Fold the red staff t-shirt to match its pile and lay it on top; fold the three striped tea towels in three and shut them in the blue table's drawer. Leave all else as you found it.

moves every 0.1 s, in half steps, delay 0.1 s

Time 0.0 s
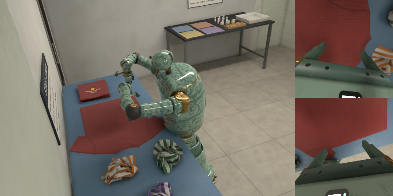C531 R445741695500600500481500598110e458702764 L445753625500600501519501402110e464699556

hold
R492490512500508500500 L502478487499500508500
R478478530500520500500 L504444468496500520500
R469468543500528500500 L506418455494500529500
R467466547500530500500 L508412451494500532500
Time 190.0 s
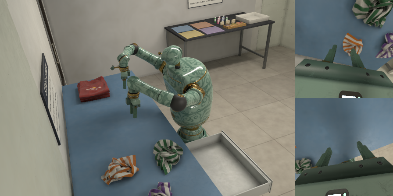C531 R438725684491600499489500599080e456679755 L459721579487599495540500408044e526683545

B507500500
B505500500
B503500500
hold
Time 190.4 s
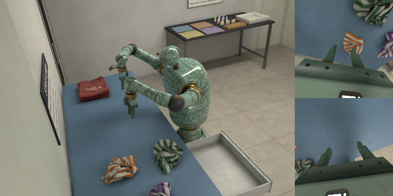C531 R434725683491600499489500599080e452679754 L456721578487599494540500408044e523683544

hold
hold
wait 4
R501500502499502498500 L502500499500498500500
R501502502496508493500 L500512497500484500500
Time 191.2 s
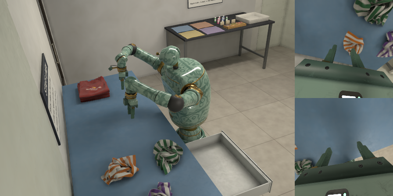C531 R434725683491600499489500599080e452679754 L456721578487599494540500408044e523683544

R500506503491516487500 L499526493503470500497
R498508504490520482500 L496532490503462500500
R498510504490520482497 L498530489503460500500
R500508503490520482497 L499530490503460500500
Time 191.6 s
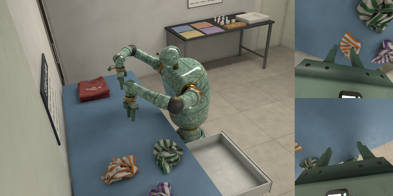C531 R434726684501600494501506600080e452682755 L455726576489599493559501419041e522685543

R500508503490520482500 L499532490503462500500
R498508501490522482500 L498530489503462500500
R497508503491522484500 L496530490503462500500
R498508504491520484500 L498530491503462500500
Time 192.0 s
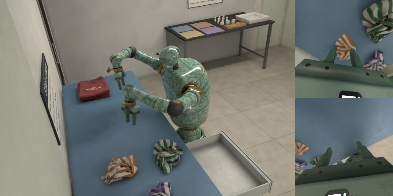C531 R434728684512598486518512598077e451686758 L455733574491599493580503440041e521689542

R500506503490520482500 L499532490503462500497
R498506501490520482500 L499532490503462500497
R497506503490520482500 L498532491503462500500
R497508503488520484500 L498532491503462500500
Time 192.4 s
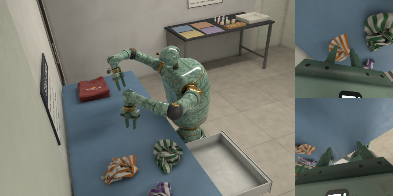C531 R433730684522595476534516593077e451691761 L454740572493600493593504464038e521694541

R497506503488520484497 L499530490503460500500
R497506503490522482500 L499530490503460500500
R498506501490522482500 L498530491503462500500
R498506501490520482500 L496530490503462500500
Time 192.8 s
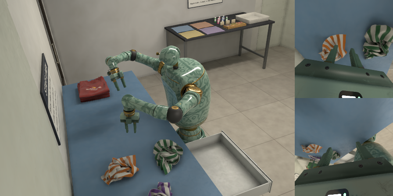C531 R432731685529589465550517585074e452696764 L454747570496600493600504493038e520698540

R497506503490520482500 L498530491503462500497
R496506501490520482500 L499532490503462500500
R496506501490520482500 L499532490503462500500
R497506503490520482500 L498532491503462500500
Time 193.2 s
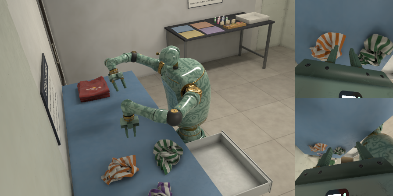C531 R431733685534582454564516575074e453700768 L453754567498600495598503521035e519703540

R497506503490520482497 L498530491503462500500
R494504502490520485497 L498530491503462500500
R494504502490522485500 L498530491503462500500
R496506501490522482500 L498532491503462500500
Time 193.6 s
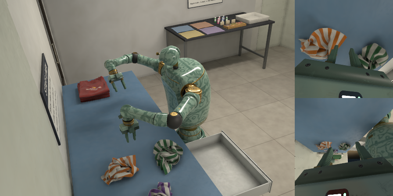C531 R430734686536573442578512562071e456705772 L452761565499600497586502551035e519709540

R496506501490520482500 L498532491501462502497
R494504502490520482500 L496532490501460502500
R495504504490520482500 L498530491503460500500
R494504502490520482500 L498530491503462500500
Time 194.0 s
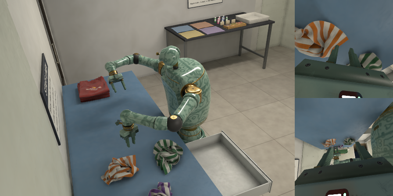C531 R429735686535565432586506550071e458708775 L451768563500600498570501571032e519712539

R494506502490520485500 L498532491503466500500
R499510498491516489500 L500538494502478499500
R502512496492510494500 L502544499500492500500
R505514493492508497500 L500548500
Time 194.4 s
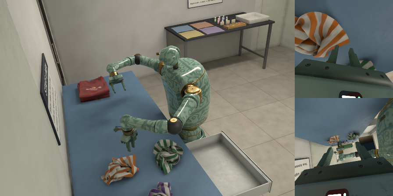C531 R428737686532556423592500538071e461712778 L451777562501600500554500584032e519718540

R505514493492508497500 L500550500
R505514493493508498500 L501550502
R502514493493508498500 L501546502
R502510496 L501528502
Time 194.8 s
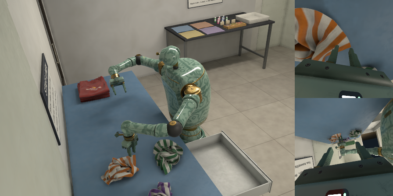C531 R429740684529551419594500533071e462713780 L451786562500600500555500584032e519722540

hold
hold
L502498499
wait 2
L500498500
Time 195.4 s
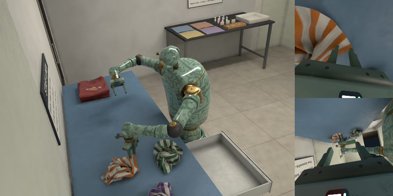C531 R429741684528550418595500532071e463714780 L451788562500600500555500584032e519724541

hold
R500500500 L500498500
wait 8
L500504500
L499512498
L499518498
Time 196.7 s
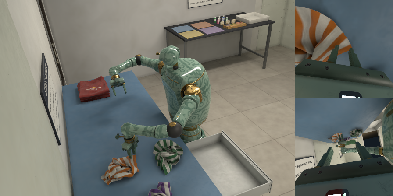C531 R428741684528550418595500532071e463714780 L450789562500600500555500584032e519725541

L500522500
L500518500
L500512500
L500508500
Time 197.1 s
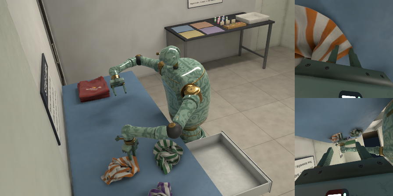C531 R428741684528550418595500532071e463714780 L450793562500600500555500584032e518726541

R500500500
L502506499
hold
L502504499
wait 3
L500504500500500500490
L500504500500500500490
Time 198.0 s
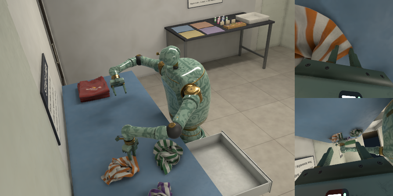C531 R428741684528550418595500532071e463714780 L450793562500600500555500584032e518726541

hold
L502506499
L502506499500500500490
L502504499500500500490
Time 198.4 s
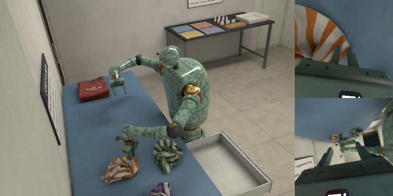C531 R428741684528550418595500532071e463714780 L450793562500600500555500584023e518726542

L502504499500500500503
hold
L503506500500500500492
hold
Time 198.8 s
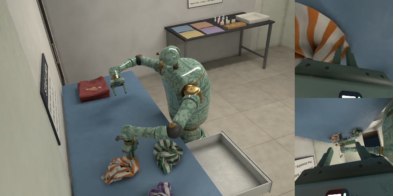C531 R428741684528550418595500532071e463714780 L450793562500600500555500584016e518726541

L503504500
L502504499499500498503
L502506499499500498495
hold
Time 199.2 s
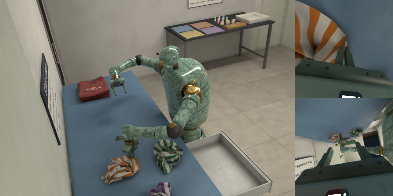C531 R428741684528550418595500532071e463714780 L450793562500600500555500584008e518726541

hold
L502504499
hold
L503506500
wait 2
L503476500503502503500
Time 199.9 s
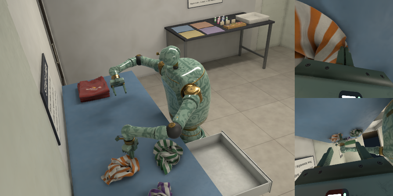C531 R428741684528550418595500532071e463714780 L450793562500600500555500584002e518726542

L501446502505504506500
L498428501507504508500
L500428503507504508500
L497428505507506508500
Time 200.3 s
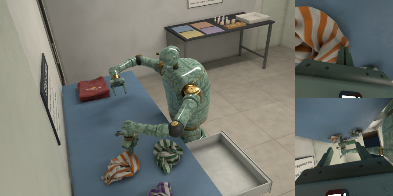C531 R428741684528550418595500532071e463714780 L450782562496600503557500582002e521723539

L497428508507508508500
L497428508508510509500
L497428508508510509500
L495428510508508509500
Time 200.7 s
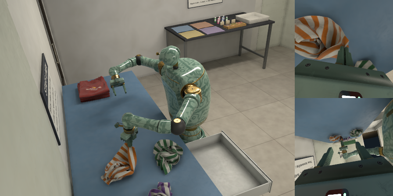C531 R428741684528550418595500532071e463714780 L449766563489599509562500579002e523717538

L496430511508508509500
L496430511508510509500
L496428511508510509500
L496426520511512512500
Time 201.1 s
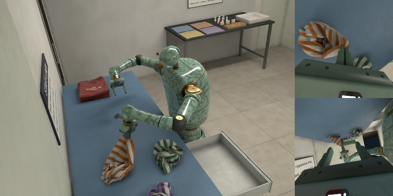C531 R428741684528550418595500532071e463714780 L448752566484597515567499574002e525712537

L497426530513514512500
L498426534516516512500
L499426535516516512500
L499424535516514512500
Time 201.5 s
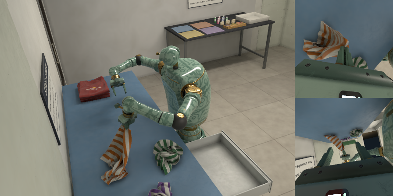C531 R428741684528550418595500532071e463714780 L447736572477594527574499567002e525707537

L499424535516514512500
L498424534516516512500
L499424535516516512500
L499424535516514512500
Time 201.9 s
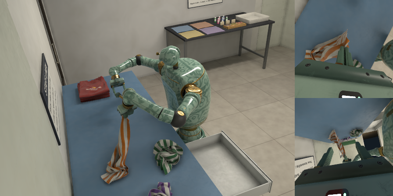C531 R428741684528550418595500532071e463714780 L447720579473588540581499558002e524704537

L501424534516514512500
L500430537515514511500
L500436540514512507500
L502438541512512505500
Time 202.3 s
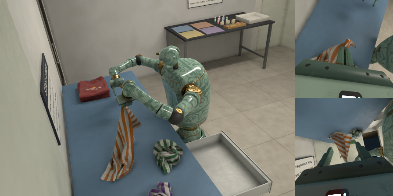C531 R428741684528550418595500532071e463714780 L447705587471580552587500550002e521700539

L502438541514512507500
L502438541514512507500
L503438540514510507500
L502436541514510507500
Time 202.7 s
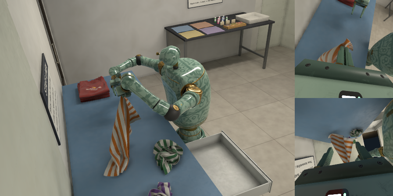C531 R428741684528550418595500532071e463714780 L447692595473574562591499542002e517696543

L502438541514512507500
L503438540514512507500
L502438538514510507500
L502434536514506507500
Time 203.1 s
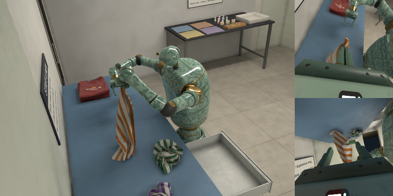C531 R428741684528550418595500532071e463714780 L447679604475566571594499534002e512692547

L501430528514502507500
L501428526515500505500
L501428526515500505500
L501430526515500505500
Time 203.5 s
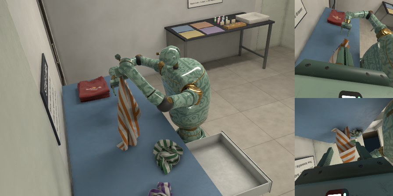C531 R428741684528550418595500532071e463714780 L448664610474558577595500532002e508687552

L500434524515500505500
L500458516
L502482506504500502500
hold
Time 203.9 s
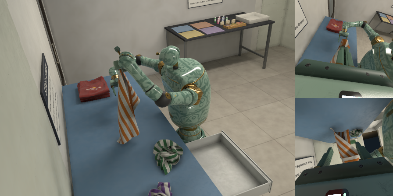C531 R428741684528550418595500532071e463714780 L447653614472551582595499532002e506682556

L502500499
hold
hold
hold
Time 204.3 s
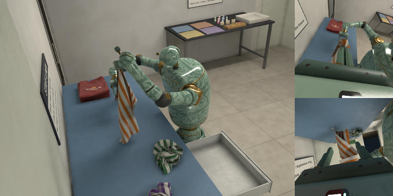C531 R428741684528550418595500532071e463714780 L447653614472550582595500532002e506682556

L501500502
hold
hold
hold
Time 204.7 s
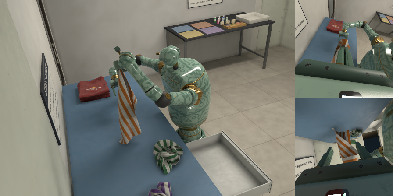C531 R428741684528550418595500532071e463714780 L447653614472550582595500532002e506682556

hold
hold
hold
hold
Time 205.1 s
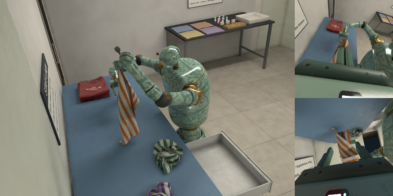C531 R428741684528550418595500532071e463714780 L447653614472550582595500532002e506682556

hold
hold
hold
hold
